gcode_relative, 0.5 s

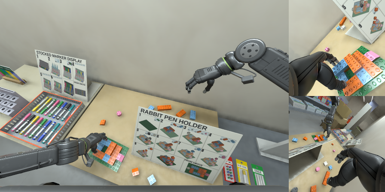R 449 -222 333, 0 0 -100, 7 100 0, 51, tips 13 8 105, 20 71 105, 6 71 105, -8 34 55, -18 33 50. L 297 226 78, -8 3 -100, -91 40 9, 55, tips 13 -10 105, 21 -78 105, 6 -77 106, -8 -34 55, -18 -33 50. Base. Head 0 52. Camera 128 0 703, 62 0 -78, 0 -100 0

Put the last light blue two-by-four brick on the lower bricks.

T1 G91 G1 X0.4 Y0.0 Z-0.2 A0.0 B0.0 C0.0 S51.5
T2 G91 G1 X91.1 Y-65.3 Z-6.0 A-0.6 B-1.3 C-11.3 S43.8
T2 M100 (thumb) -0.2 -0.4 0.0
T2 M100 (index) -0.8 3.9 -0.2
T2 M100 (middle) 0.4 3.6 -0.2
T2 M100 (ring) -1.0 0.1 0.0
T2 M100 (little) -0.2 -0.1 0.8
